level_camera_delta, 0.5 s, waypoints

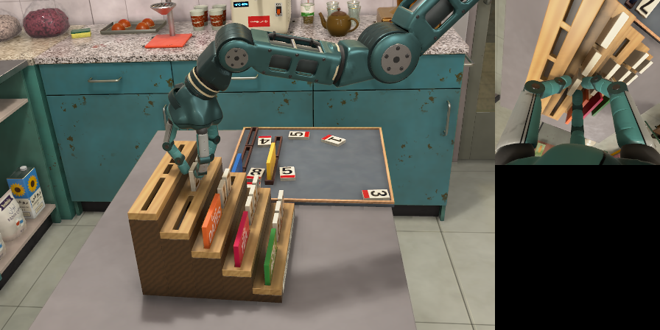R -124 466 905, -8 100 1, 99 8 -15, 17, tips 0 -20 153, 13 8 151, -13 8 151. Base. Camera 644, -3 46 89, 100 6 0

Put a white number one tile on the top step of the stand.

R500487501500500500505t500500499i503501501m497502502 B500500500
